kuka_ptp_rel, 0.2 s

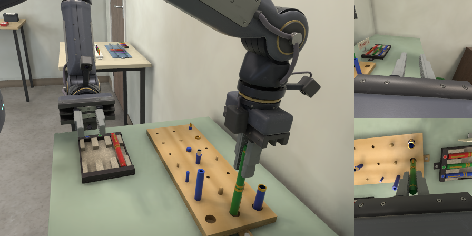R joints 15 54 5 59 -26 66 -2, 609 -348 107, 0 0 -100, -1 -100 0, 13. L joints -15 73 5 107 106 65 -1, 370 -197 136, 0 -100 0, -100 0 0, 26. Torso joints 542. Base. Camera 347 -657 374, 35 83 -43, 93 -36 6

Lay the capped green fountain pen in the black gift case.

R: PTP_REL {A1 -0.94, A2 -2.37, A3 0.25, A4 -1.06, A5 0.54, A6 3.55, A7 -0.65}
R: GRIP(0.0)
